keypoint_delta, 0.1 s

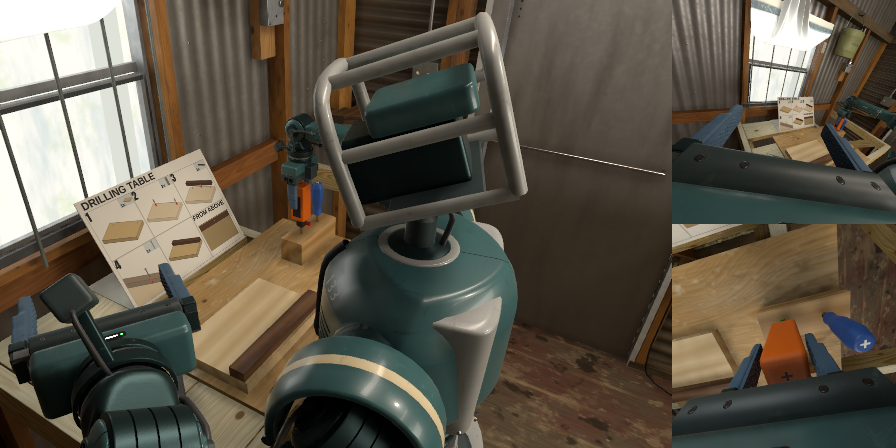R -80 634 1228, 0 100 0, 50 0 87, 58. L -212 297 372, -49 7 87, 87 1 49, 110. Base. Camera 1702, 1 50 87, 100 -3 0

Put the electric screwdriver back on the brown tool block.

R500452499501500499501500499 L500500500
